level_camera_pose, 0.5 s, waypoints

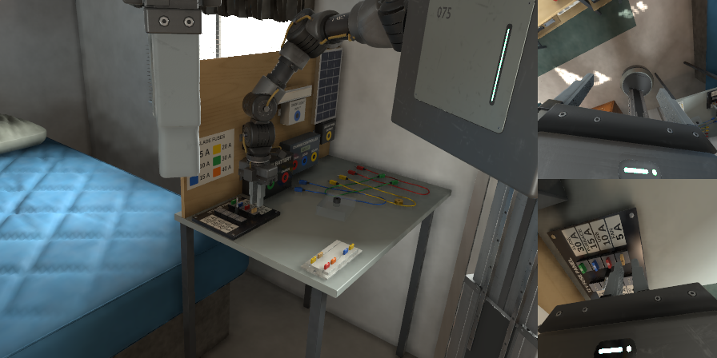R -10 587 1236, 0 100 0, 78 0 -63, 16. L -59 83 287, 0 100 0, -25 0 97, 110. Base. Camera 1453, 2 38 92, 100 -5 0
R498647559500600500578500437016 L485521322500600500475500597110 B500500500

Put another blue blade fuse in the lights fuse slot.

R538645527500600500578500437016 L486521322500600500475500597110
